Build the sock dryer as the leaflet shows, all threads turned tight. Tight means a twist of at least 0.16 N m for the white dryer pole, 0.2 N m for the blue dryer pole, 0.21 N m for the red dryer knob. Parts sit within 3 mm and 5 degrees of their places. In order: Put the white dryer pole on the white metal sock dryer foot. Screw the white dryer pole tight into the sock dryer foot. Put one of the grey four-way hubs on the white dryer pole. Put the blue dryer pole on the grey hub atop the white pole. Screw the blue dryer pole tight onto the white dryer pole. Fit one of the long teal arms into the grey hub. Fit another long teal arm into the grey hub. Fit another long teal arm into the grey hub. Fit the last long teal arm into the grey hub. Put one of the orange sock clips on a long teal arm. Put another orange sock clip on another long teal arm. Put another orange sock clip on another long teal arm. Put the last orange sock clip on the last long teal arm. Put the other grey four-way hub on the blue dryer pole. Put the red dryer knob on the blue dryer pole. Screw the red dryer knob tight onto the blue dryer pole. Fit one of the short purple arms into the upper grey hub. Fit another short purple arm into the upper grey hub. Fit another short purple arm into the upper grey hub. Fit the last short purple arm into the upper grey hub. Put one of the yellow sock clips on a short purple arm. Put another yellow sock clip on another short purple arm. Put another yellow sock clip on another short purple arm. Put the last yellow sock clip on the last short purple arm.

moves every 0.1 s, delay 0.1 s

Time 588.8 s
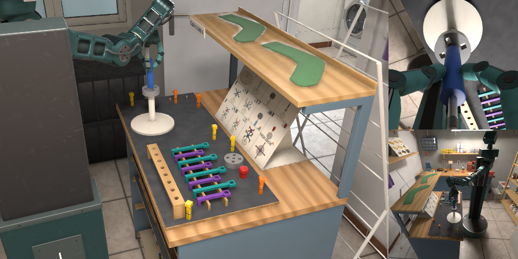C530 R458639607500600500579500439020t500481652i515509652m484509652e438605545

R500501500500543500500i490493495m509491495
R500501500500545500500i490493495m509491495
R500501500500545500500i490493495m509491495
R500501500500545500500i490493495m509491495
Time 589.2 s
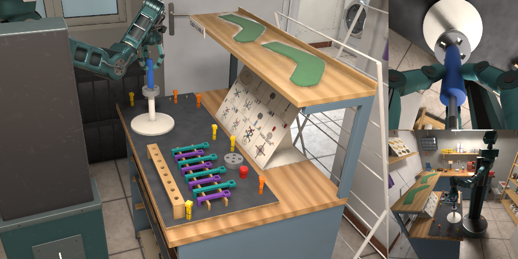C530 R458639607500600500535500406020t500481652i515509652m484509652e434612542

R500501500500545500500i491493495m509491495
R500501500500539500500t500506498i494496497m506494497
R500501500501524500500t500501499i498499499m501499499
R500501500500503499500t500499500i501500500m499500500
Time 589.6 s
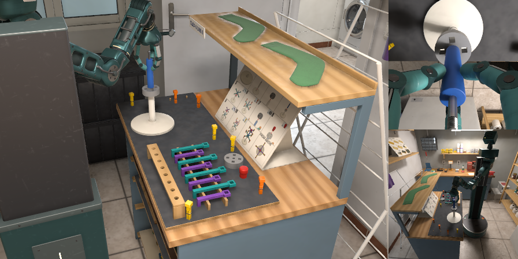C530 R458639607500600501475501403021t500481652i516509652m484509652e428618541

R500502500499478499500t500499500i501501500m499501500
R501501500499460500500t500498500i502501500m499501500
R501500500500453500500
R500499500501452500500
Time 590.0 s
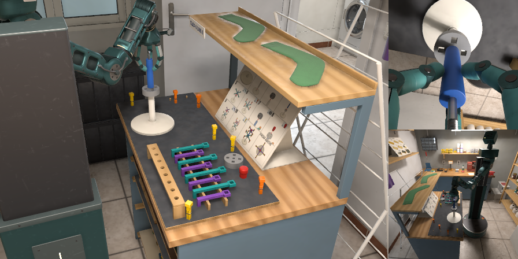C530 R458639607500600499513499401025t500479652i517510652m482510653e430617541

R500499500500452501500
R500499500500453501500i501501500m499501500
R500500500500452500500t500501500
R500500500500458500500t500503500i497498500m503498500
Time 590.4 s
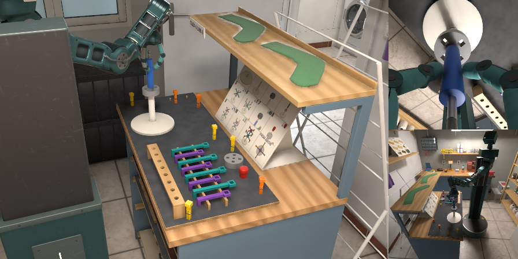C530 R458639607500600500574500433026t500478652i518511652m482511652e437608543

R500499501500475500500t500504500
R500499500501497500500t500501500i499499499m501499499
R500500499500522500500t500503498i496498497m504498497
R500500499500540500500t500506497i492495495m508495495
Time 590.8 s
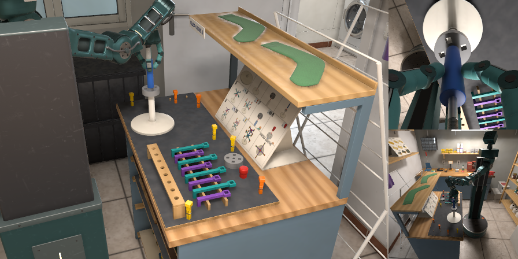C530 R458639607500600500588500453023t500480653i517510652m483510652e439601546

R500500500500547500500
R500500500501548500500t500507497
R500499500501548500500i492495497m507496497
R500499500500548500500
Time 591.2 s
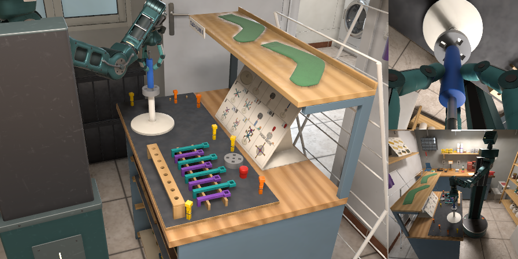C530 R458640607500600500539500408020t500480652i516509651m484509651e435612542

R500499500500548500500
R500499500500542500500t500505498i495497498m505497498
R500500500500525500500t500501499i499499499m501499499
R500500500500503499500t500499500i501500500m499500500
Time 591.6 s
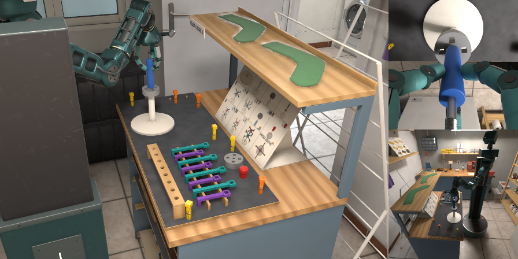C530 R458639607499600500477500403021t500480652i516509652m484509651e429618541

R501500500500478499500
R501500500500461500500
R500500500500453500500
R500500500500452500500
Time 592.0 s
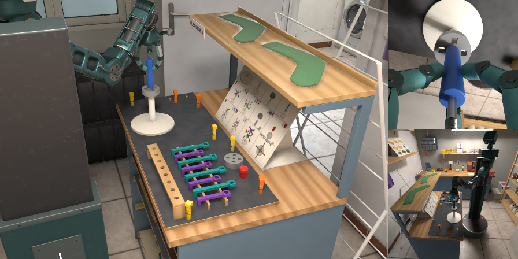C530 R458639607501600500522500402023t500479652i517510652m483510652e432615541

R500500500500452500500
R500500500500452500500
R500500500500452501500
R500499500500458501500t500499501i501501501m502499501
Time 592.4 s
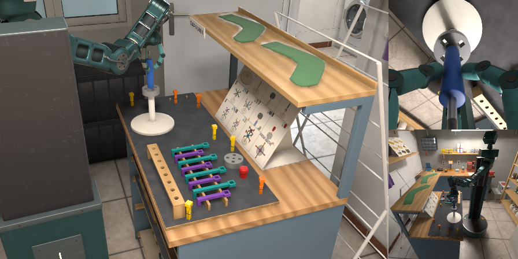C530 R458640607500600500580500440024t500479652i517510652m483510652e438605545

R500499500500475500500t500501499i498499499m502499499
R500500500500497500500t500505498i493496497m506497497
R500500500500522500500t500506497i492495496m507496496
R500500500500540500500t500505498i493496497m505497497
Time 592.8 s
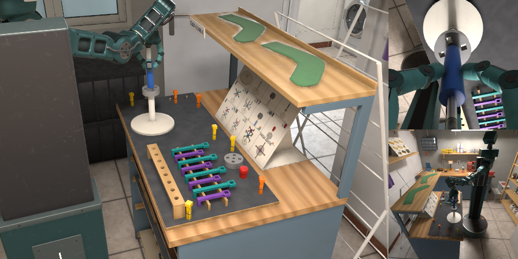C530 R458639607500600500588500453021t500480651i516509652m484509651e439601546

R500499500500547500500
R500499500500548500500m506497497
R500499500500548500500t500506498i493496497m507496497
R499499500500548500500t500507498i492495496m508495496
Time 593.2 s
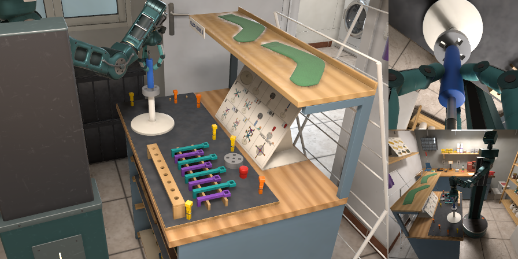C530 R458640607500600500531500405021t500480651i515509651m484509651e433614541

R499499500500548499500i491495496
R500499500501542499500
R500499500501525500500
Rm509495496
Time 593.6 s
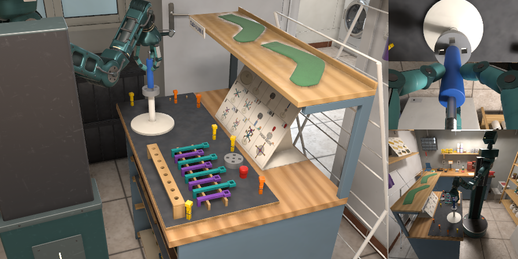C530 R458639607500600501476501403020t500480652i515509652m484509651e428619541

hold
hold
Rt500504498i494497497m506497497
R500500500500498500500t500501499i499499499m501499499
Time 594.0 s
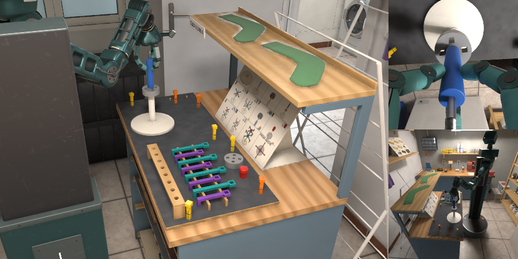C530 R458639607500600501475501403020t500480652i515509652m484509651e428619541

R500500500500482500500t500499500i501500500m499500500
R501500500500463499500t500499500i501501500m499501500
R501500500500454499500
R500500500500452500500
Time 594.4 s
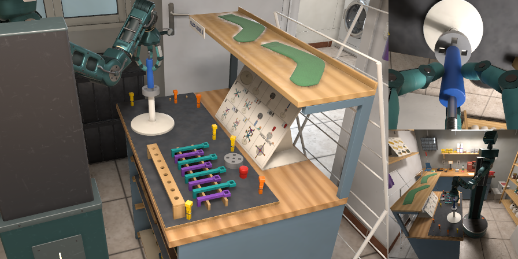C530 R458639607501600501518500402024t500479652i517510652m482510652e432616541

R500500500500452500500
R500500500500452500500
R500500500500453500500
R500500500500455500500t500499501i499499501m501500501
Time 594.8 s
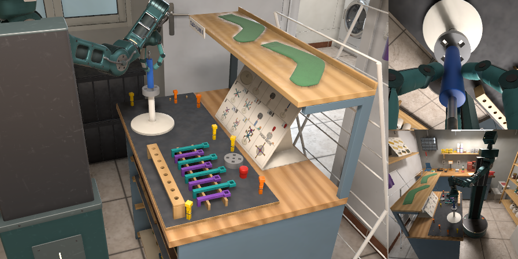C530 R458640607501600501572500430024t500479652i517510652m483510652e436609543

R500499500500471500500t500501500i499499500m501500500
R500499500500492500500t500504498i494497497m505497498
R500500500500517500500t500508497i490494495m509495496
R500500499500537500500t500505498i493496497m506496497
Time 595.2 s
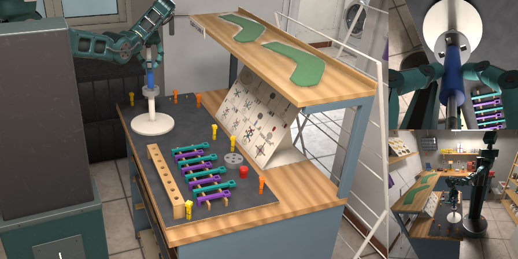C530 R458640607500600501586500450021t500480652i516509652m484509651e438603545

R500500499500547500500
R499500500500548500500t500505498
R499500500500548500500t500506498i493496497m507496497
R500500500500548500500t500507497i492495496m508495496
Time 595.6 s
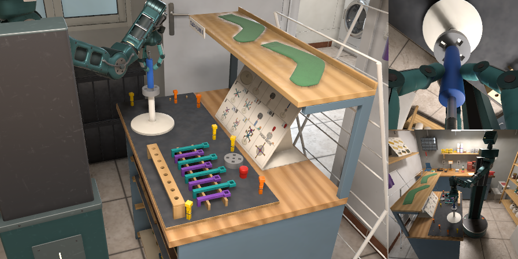C530 R458640607500600500534500406021t500480652i515509652m484509651e433614541

R500500500500548500500i491495495
R500499500500545500500t500505498i493496497m506496497
R500499500501529500500t500502499i498499499m502499499
R500500500501508500500t500499500i501500500m499500500
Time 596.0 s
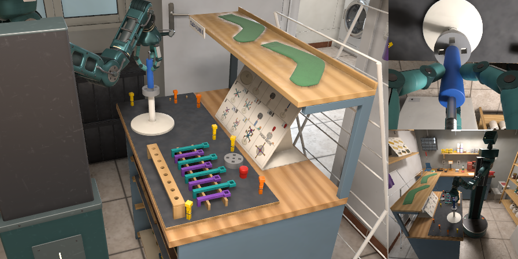C530 R458639607500600501476500403021t500480652i515509652m484509652e428618541

R500500500500483500500t500499500i501501500
R500500500499463500500t500499500
R501500500500453499500
R501500500500452500500
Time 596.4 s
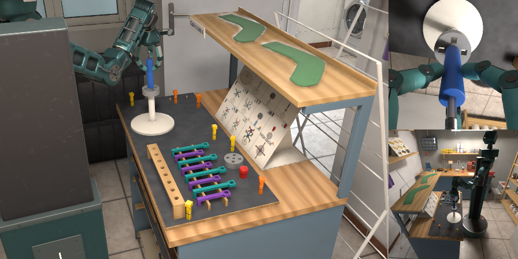C530 R458639607501600500518500402024t500478652i517510652m483510652e432616541

R500500500500452500500
R500500500500452500500
R500500500501452500500
R500499500501456500500t500501501i499499501m501500501
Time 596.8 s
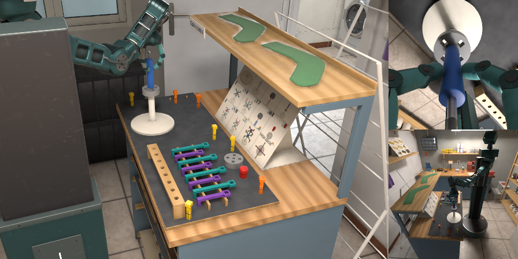C530 R458640607501600500572500430024t500478652i517510652m483510652e436609543

R500499500500472500500t500504501i501500501m502499501
R500500500500492500500
R500500500500517500500t500502499i496498498m503498499
R500500500500537500500t500504497i492495496m507496496
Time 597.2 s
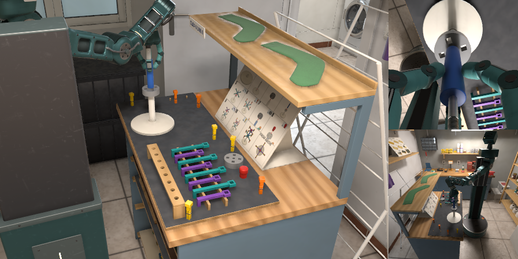C530 R458639607500600501586500449023t500480653i517510653m483510653e438603545

R500500500500546501500t500507496i489494494m510494494
R500500500500548501500t500505497i494496497m506496496
R500500500500548500500t500505497i493496497m507496496
R500499500500548500500t500506497i492496497m508495496
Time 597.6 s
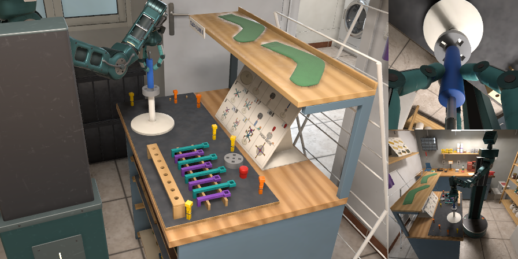C530 R458640607500600500535500406020t500480652i515509652m484509652e433614541

R500499500500548500500t500507497i491495496m509494495
R500499500500545500500t500506498i494496497m507496497
R500499501500529500500t500502499i498499499m502499499
R500499501500508500500t500499500i501500500m499500500
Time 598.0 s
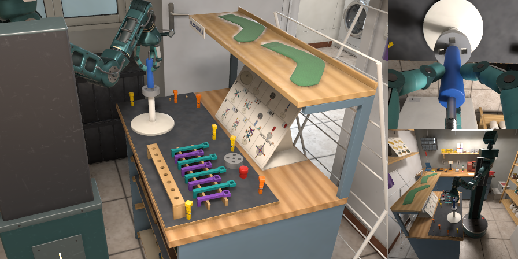C530 R458640607500600500476500403021t500480652i516509652m484509652e428618541

R500499500500483499500t500498500i501501500
R500500499500463499500t500499500
R501501500500454500500
R501500500500452500500
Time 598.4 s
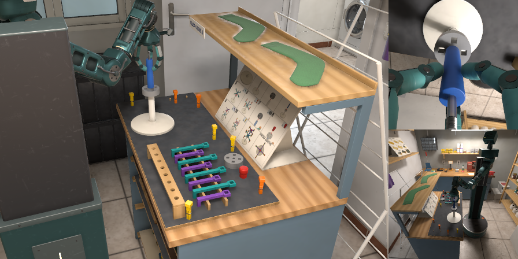C530 R458640607501600500518500402024t500478652i517510652m483510652e432616541

R500500500500452500500
R500500500500452500500
R500500500500452500500
R500500500500456500500t500501500i498499500m502499500
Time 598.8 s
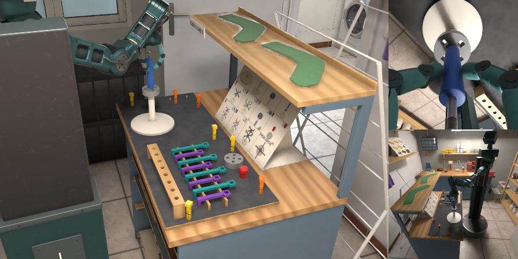C530 R458640607501600501572500430024t500478652i517510652m483510652e436609543

R500499500500471501500t500504500
R500499500500492501500i501500500
R500500500500517500500t500501499i497498498m503498498
R500500500500537500500t500504498i492495496m508496496
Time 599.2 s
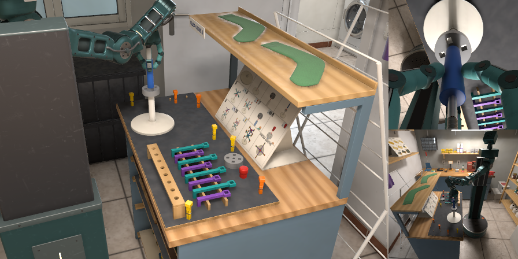C530 R458639607500600501589501455023t500480652i517510652m483510652e439601546

R500500500500547500500
R500500500500548500500t500505498
R500500500500548500500t500506497i493496496m508496496
R499499500500548500500i492495496m509495496
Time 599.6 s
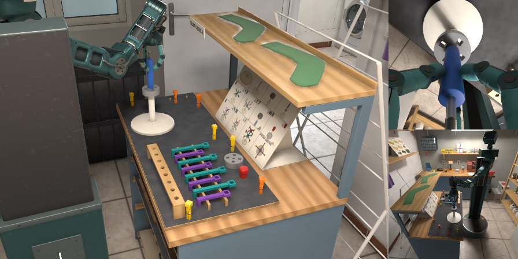C530 R458640607500600500535500406020t500480652i515509651m484509652e434614541

R500499500500548500500t500507497i491495496m510495495
R500499500500544500500
R500499501500528500500
R500499501500511499500t500505498i493496497m508496496
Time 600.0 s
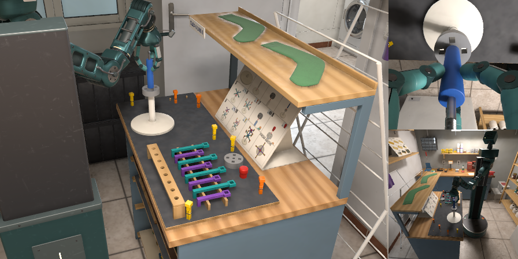C530 R458640607499600500477500403020t500480652i515509652m485509652e428618541

Rt500504498i494497497m506496497
Ri493496497m507496496
Ri494497497m506497497
R501499500500500500500t500501499i498499499m502499499
R501499500500497500500t500499500i501500500m499500500
R501500500500481500500t500499500i501501500
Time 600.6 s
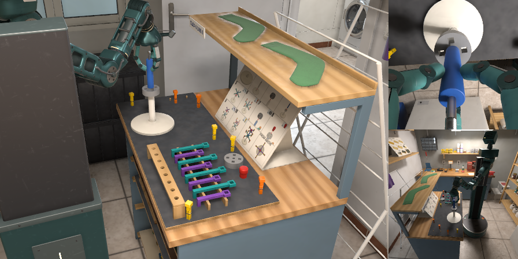C530 R458640607500600501475501403022t500479651i516509652m484509652e428619541

R500500500500463500500
R500500500500454500500
R501500500500452500500
R500500500499452500500
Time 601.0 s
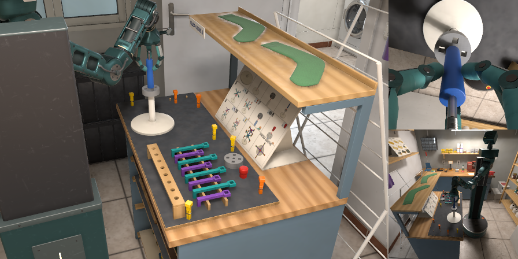C530 R458639607501600500518500402024t500479652i517510652m483510652e432616541

R500500500500452500500
R500500500500452501500
R500500500500456501500t500501501i499499501m502499501
R500499500500472500500t500503501i498499501
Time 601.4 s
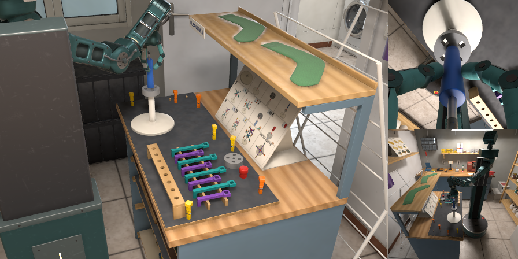C530 R458640607500600500582500443024t500478652i517510652m483510652e439602546

R500500500500491500500i501500500
R500500500500517500500t500501499i497498498m503498498
R500500499500537500500t500504498i493496496m507496496
R500500499500547500500t500506496i490494495m510494494
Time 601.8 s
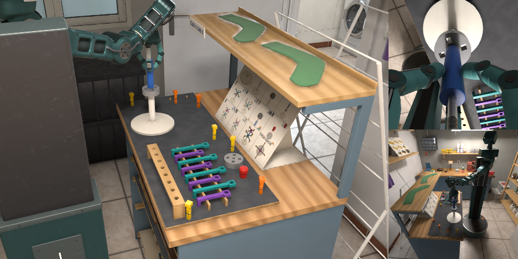C530 R458640607500600500582500443022t500479653i516510652m484509653e438606544

R500500500500548500500t500506497i493496497m507496496
R500500500500548500500t500506497i493496497m508496496
R499499500500548500500t500507497i492495496m509495495
R500499500500548500500t500508497i491495496m510494495
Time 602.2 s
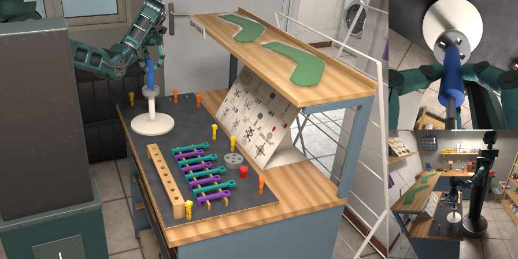C530 R458640607500600500534500406020t500480652i515509652m485509652e434614541

R500499501501544500500t500506498i493496497m508496497
R500499501501529499500t500502499i498499499m503499499
R500499500500509499500t500499500i501500500m499500500
R501500500499483500500t500498500i501501500
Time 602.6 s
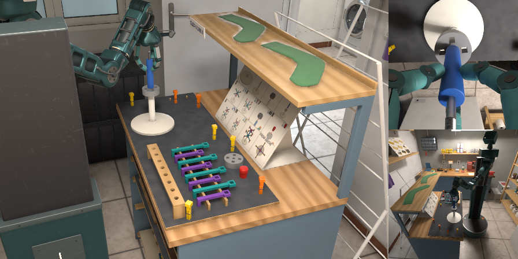C530 R458640607500600501475501403021t500479652i516509652m484509652e428619541

R501500500499463500500
R501500500500453500500
R500500500500452500500t500501500
R500500500500452500500
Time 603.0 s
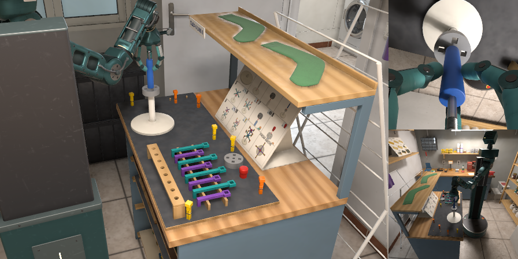C530 R458640607500600500527500404024t500478652i517510652m483510652e433614541

R500500500500452500500
R500500500500452501500t500501500
R500500500500455501500t500499500i499499500m502499500
R500500500500471501500t500502499i497499499m503498499
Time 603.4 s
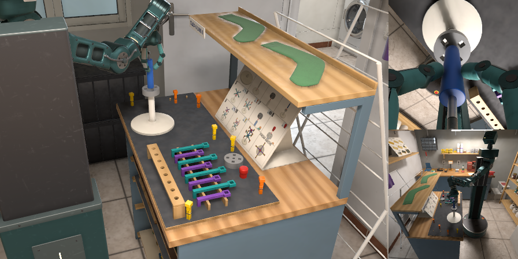C530 R458640607501600500577499437024t500479652i517510652m483510652e437606544

R500500500500492500500t500505498i493496497m507496497
R500500500500517500500t500509497i490494495m511494495
R499500500500537500500m510494495
R499499500500546500500
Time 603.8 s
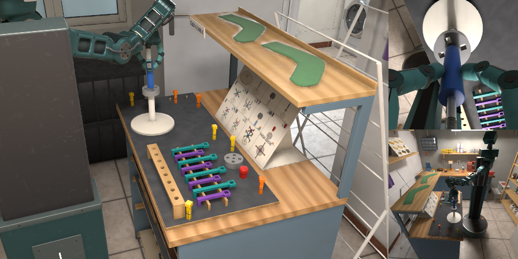C530 R458640607500600500582500443020t500480652i515509652m485509652e438606544

R500499500500548500500
R500500500500548500500
R500499500501548499500
R500499500500548499500
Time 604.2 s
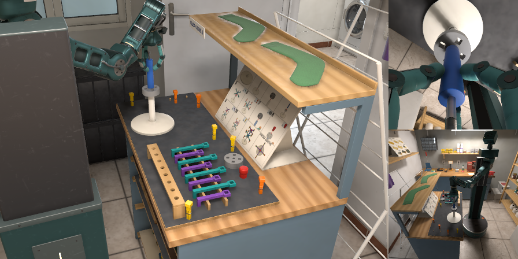C530 R458640607500600500526500403020t500480652i515509651m485509652e432616541

R500499501500545500500t500505498i493496497m507496496
R500499501500529500500t500502499i498499499m502499499
R500499500500508500500t500499500i501500500m499500500
R501500500500483500500t500498500
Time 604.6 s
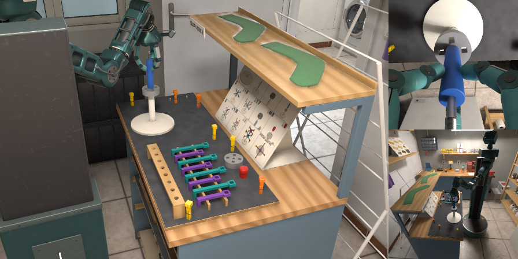C530 R458640607500600500475500403021t500480652i516509652m484509652e428618541

R501500500500463500500i501500500m499500500
R501500500500453500500
R500500500500452500500t500501500
R500500500500452500500
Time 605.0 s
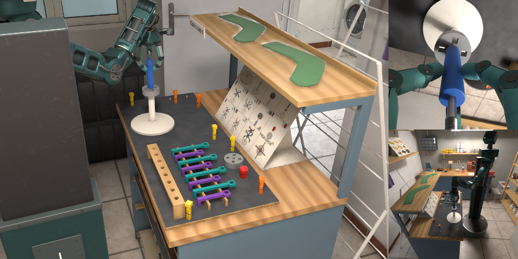C530 R458640607500600500518500402024t500478652i517510652m483510653e432616541

R500500500500452500500
R500500500500452500500
R500500500500455500500t500499500i498499500m502499500
R500500500500471501500t500502499i497499499m503498498
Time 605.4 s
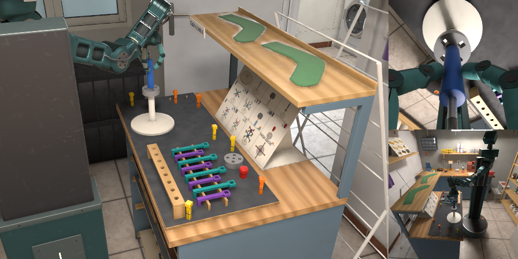C530 R458640607501600500582500443024t500479652i517510652m483510652e438603546

R500499500500492501500t500505498i493496497m507496497
R500500499500517500500t500509497i490494495m511494495
R500500500500537499500m510494495
R499499500500547500500t500507497
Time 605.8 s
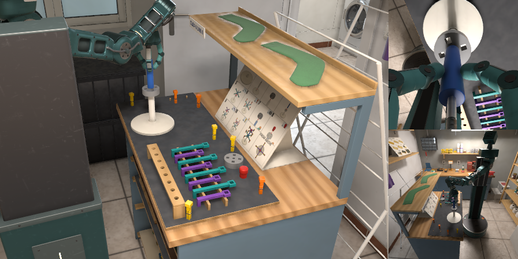C530 R458640607500600500586500449021t500480652i516509652m485509652e439602545

R499499500501548500500
R500500500501548500500
R500499500500548500500
R500499500500548500500
